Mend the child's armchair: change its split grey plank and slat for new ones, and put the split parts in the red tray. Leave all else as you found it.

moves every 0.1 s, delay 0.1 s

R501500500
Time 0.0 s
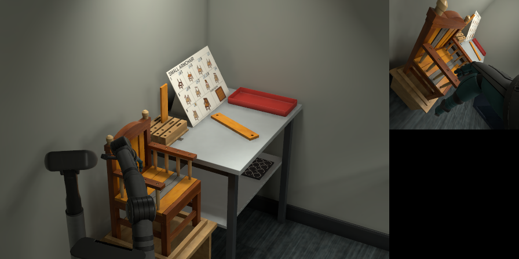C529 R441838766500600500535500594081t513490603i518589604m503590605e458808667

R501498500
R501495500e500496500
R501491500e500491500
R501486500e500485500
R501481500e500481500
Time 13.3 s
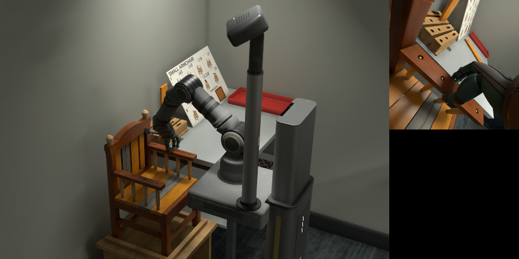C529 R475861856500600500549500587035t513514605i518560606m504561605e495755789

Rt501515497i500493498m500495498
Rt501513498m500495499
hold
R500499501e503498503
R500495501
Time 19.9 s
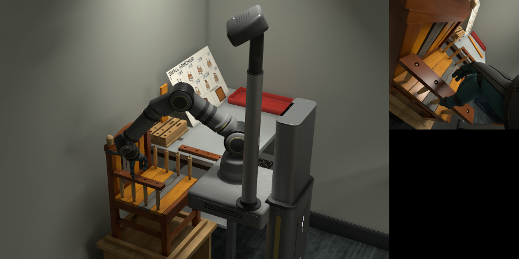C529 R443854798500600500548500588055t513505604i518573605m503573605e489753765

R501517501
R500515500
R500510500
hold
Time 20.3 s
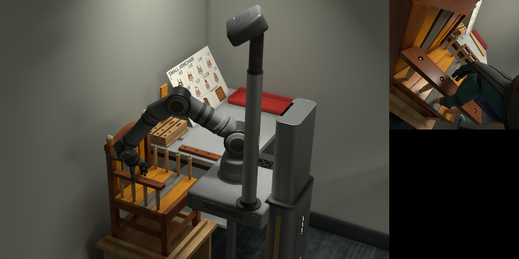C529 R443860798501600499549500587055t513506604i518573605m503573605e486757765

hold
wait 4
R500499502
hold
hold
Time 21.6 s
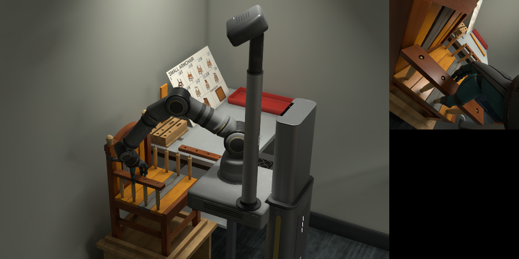C529 R443861798500600500548500588048t513509604i518569605m503570606e486757765

R500500501t500504500i500495500m500495500
Rt500504500i500495500m500495500
Rt500504500i500495500m500495500
Rt500504500i500496500m500494500
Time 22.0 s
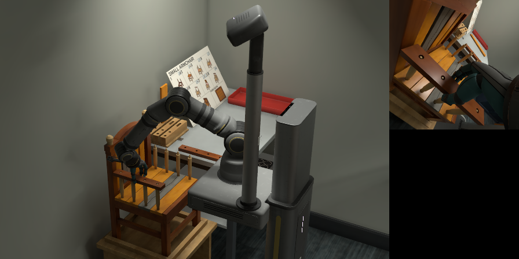C529 R443861798500600500548500588038t513513604i518563605m503564606e486757765

Rt500504500i500496500m500494500
Rt500499500i500501500m500494500
Rt500503499i500499500m500499499
Rt500509499i500496500m500499499
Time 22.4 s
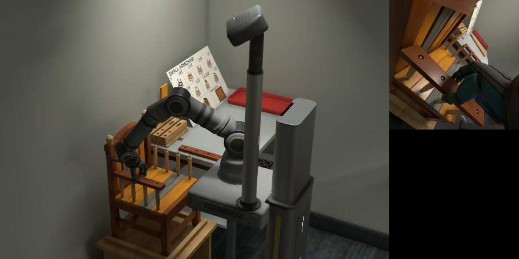C529 R443861798500600500548500588034t513514605i518561605m503560606e486757765

Rt501515498i499493499m500498499
R500499501t501513498m500496499
R500495501t501513498i499491498m500493498
R500491501
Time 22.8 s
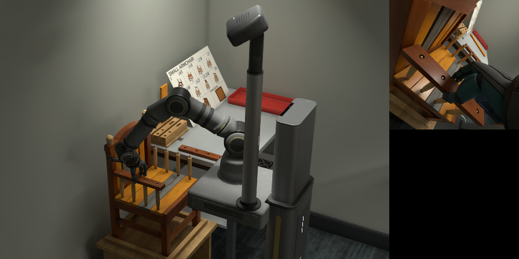C529 R443861798500600500548500588032t513517604i517561605m503561606e486757765

R501487500
R501486500
R500482500
R500480501
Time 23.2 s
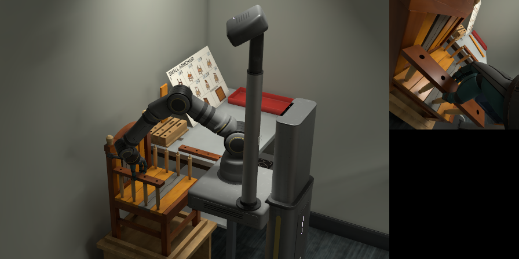C529 R443857798499600500548500588032t513516605i517560605m503560605e488755764

R500484501
R501491501
hold
hold
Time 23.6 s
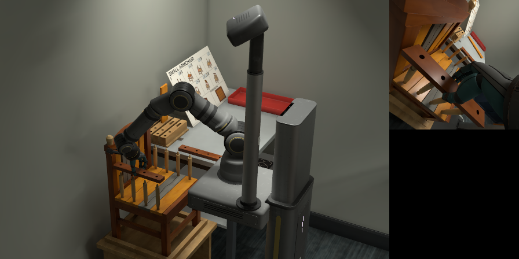C529 R443852798500600500548500588032t513516605i517560605m503560605e490752764

hold
R509499510500501500500t500513497i500492498m500495499
R519498521
R531497535500502500500
R538496543
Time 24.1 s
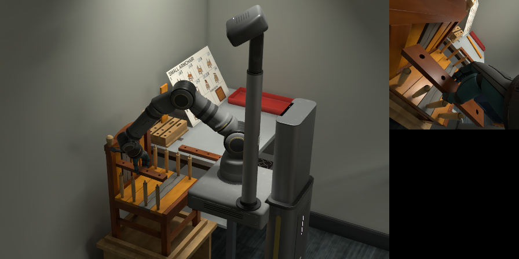C529 R447852802500600500549500587032t513516604i517560605m503560606e491751765

R544496548500502500500
R546496550499502500500
R546497551
R546497551e516491520
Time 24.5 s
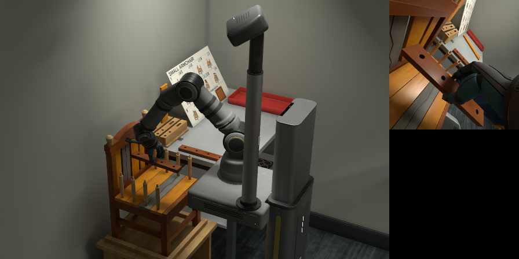C529 R462851819499600500551501586032t513516604i517560605m503560606e497745770

R546498550500501500500e515494520
R546499550e514496520
R546499550e512499520
R545500551
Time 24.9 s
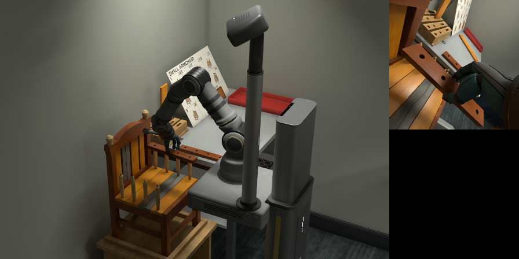C529 R478850837499600499552501586032t513516604i517560605m503560606e502743777

R545500550
R545502551
R545502550
R546504550
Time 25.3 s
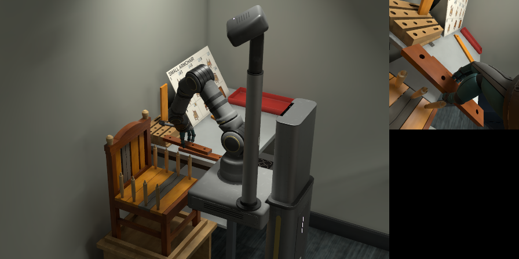C529 R494851855499600499552501586032t513516604i517560605m503560606e506743785

R545505550501499500500
R545506550
R545509550500498500500
R543514548500498501500
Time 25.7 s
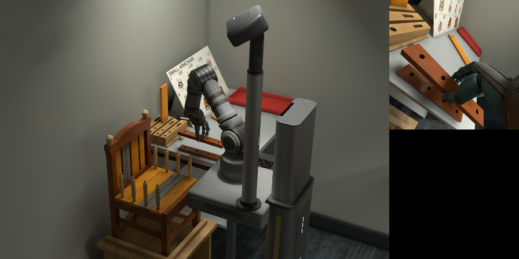C529 R510853872500600499551501586032t513516604i517560605m503560606e509747795

R537524541500498501500
R528533531501498501500e509531532
R516538518e499532524
R506537508e491530515
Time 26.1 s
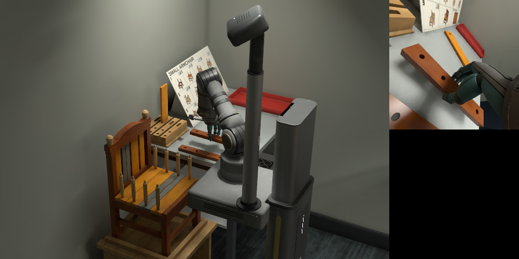C529 R522862886499600499549501587032t513516604i517560605m503560606e514756808

R500530502t499513497e486525508
R499522500
R499512500
hold
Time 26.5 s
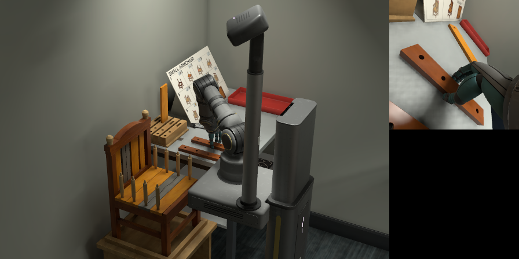C529 R523872888499600499549501587032t511516604i517560605m503560606e512765812

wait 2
R499501499t501507499i500496499m500497499
R499500499t501500500i500500501m500499500
Rt500499500i500501500m500501500
R499497500t500498500i500502500m500502500
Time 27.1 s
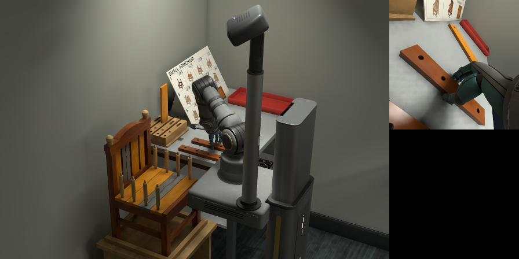C529 R523872887499600500549501587033t512515604i517560605m503560605e510766812

R499486500t500498500i500502499m500503500
R500473500t500497500i500503500m500503500
R500465499t500492500i500509500m500510500
R500465500t501493500i500510500m500510500
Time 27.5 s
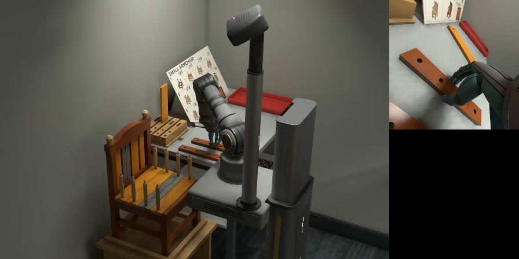C529 R523868887499600500549501587038t511513604i517562605m503563606e512763811

R499476500i500508500m501508500
hold
hold
R500500500
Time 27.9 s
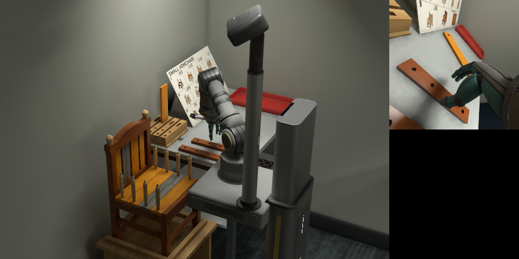C529 R523859887499600500549501587054t512506604i518572605m503573606e516756809

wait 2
Rt500498501i499503501m500496499
Rt500493501i498508501m500484491
Rt500488500i496513499m501467475
Rt500487499i496513498m501469462
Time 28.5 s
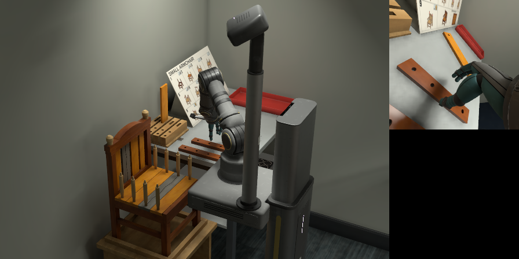C529 R523859887499600500549501587056t512503605i517576606m504567604e516756809

Rt500490498m502481467
hold
Rm500499493
Rm500500497
